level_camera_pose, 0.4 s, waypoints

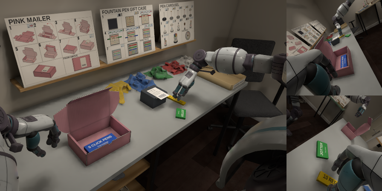R 301 711 1186, -13 98 12, -67 0 -74, 41, tips 21 27 153, 30 89 155, 6 88 154. L -266 583 563, 7 99 16, -45 17 -88, 24, tips 21 -36 153, 30 -80 154, 6 -81 154. Base. Camera 763, 5 52 85, 100 -10 0
R575678547487598512433500426041t500500500i500500500m500500500 L433646391507599516455517412024t500500500i500500500m500500500 B500500500

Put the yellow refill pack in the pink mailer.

R573677549495600505433501426041t500499500i500500499 L433646391507598516455517412024m500500501
